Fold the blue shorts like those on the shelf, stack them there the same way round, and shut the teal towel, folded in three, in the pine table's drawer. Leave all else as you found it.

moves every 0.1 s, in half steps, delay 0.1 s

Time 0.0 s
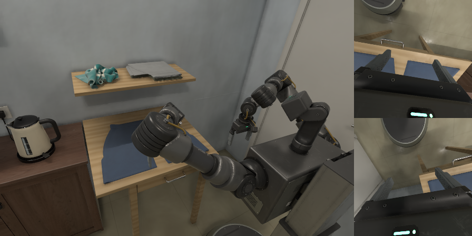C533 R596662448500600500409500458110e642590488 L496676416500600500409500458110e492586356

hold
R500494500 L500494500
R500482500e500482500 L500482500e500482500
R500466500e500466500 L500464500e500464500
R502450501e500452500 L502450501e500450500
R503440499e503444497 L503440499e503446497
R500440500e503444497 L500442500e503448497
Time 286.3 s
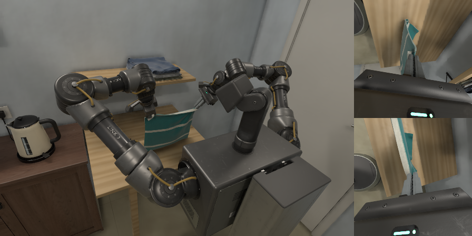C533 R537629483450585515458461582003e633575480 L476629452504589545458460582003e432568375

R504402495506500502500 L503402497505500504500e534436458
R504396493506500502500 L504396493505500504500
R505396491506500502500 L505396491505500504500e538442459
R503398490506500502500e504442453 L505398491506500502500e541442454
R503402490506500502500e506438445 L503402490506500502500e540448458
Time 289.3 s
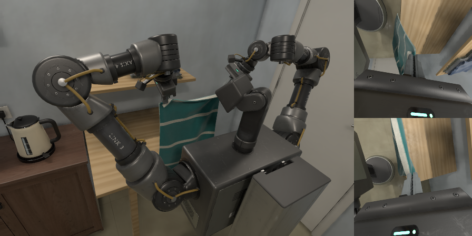C533 R557590445452587511457465583003e649551454 L497590413506591541457465583003e446545344

hold
hold
hold
hold
R500500500498500499500 L500500500
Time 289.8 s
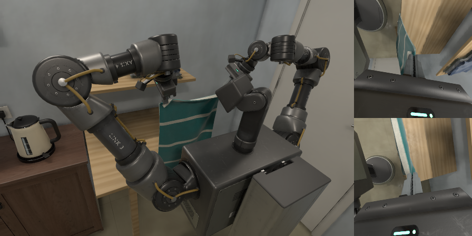C533 R557590445452587511457465583003e649551454 L497590413506591541457465583003e447545344

hold
L497500501
hold
hold
hold
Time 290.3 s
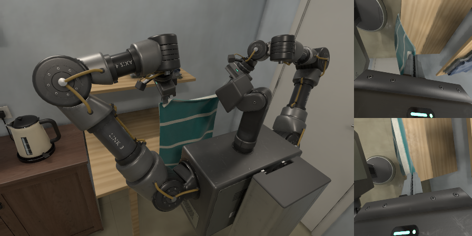C533 R557590445452587511457466584003e649551454 L496590413506591541457465583003e446545344

hold
hold
hold
hold
hold
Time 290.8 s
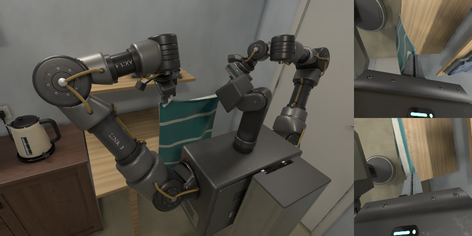C533 R557590445452587511457466584003e649551454 L496590413506591541457465583003e446545344

hold
hold
hold
hold
hold
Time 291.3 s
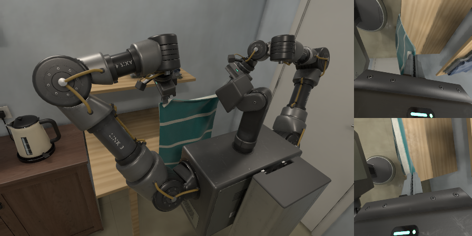C533 R557590445452587511457466584003e649551454 L496590413506591541457465583003e446545344

hold
hold
hold
hold
hold
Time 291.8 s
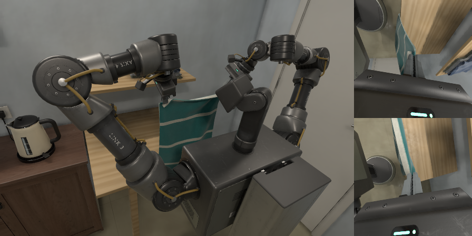C533 R557590445452587511457466584003e649551454 L496590413506591541457465583003e446545344

hold
hold
hold
hold
hold
R499506502502500501500 L499506502
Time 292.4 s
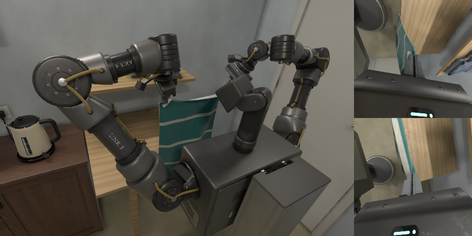C533 R557590445452587511457466584003e649551454 L496590413506591541457465583003e446545344

R498514506 L499514504
R495524511504500501500 L495524509502502501500
R493530517504500501500 L491530516504502501500
R488534524506500502500 L487534523506500502500
R487532529508500502500 L484532531506500502500
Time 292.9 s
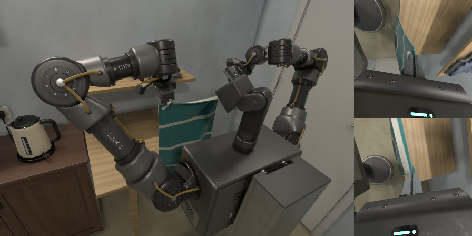C533 R556595448451586514458463583003e649553457 L495596416505590543458463583003e444547346

R482528536509500505500 L482528538509500505500e491510516
R479522546513500506500 L479522546513500506500e493508517
R475518555515500507500 L475518555515500507500e494508519
R470516562515500507500 L470516562515500507500
R466516569515500507500 L466514569515500507500
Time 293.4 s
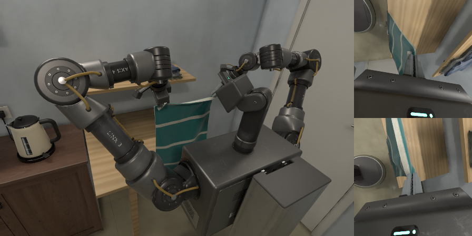C533 R550601459447582521459453579003e645556462 L489601427501586551460454579003e441550351

R464516575517500507500 L465516573517500507500
R466518575516500509500 L464518575517500507500
R467520573516500509500 L465522573517500507500
R468528570516500509500e485524527 L466528569517500507500
R468534570517500507500 L466536569517500507500
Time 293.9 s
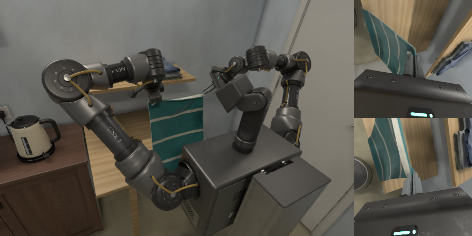C533 R541606476442576531462442572003e640562469 L480606444496579561463442573002e438555361

R468542570517502507500 L468542570517500507500e488528540
R465546571516500509500 L467548572516500509500e489530543
R465550571516500509500 L467552572516500509500e486534544
R467554572516500509500 L467556572517500507500
R467556572517500507500 L468556570515500507500
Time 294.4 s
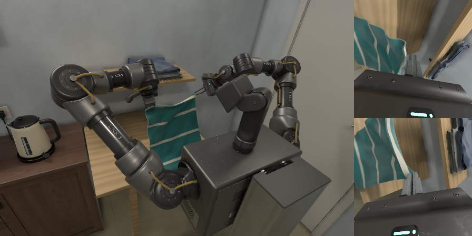C533 R533617493438567539466431564003e636571477 L472618461491571570467431565000e434563371

R467554567515500507500 L467554567515498507500
R478534545 L478536545
R492514520505502504500 L490516520506500502500
hold
R502496494
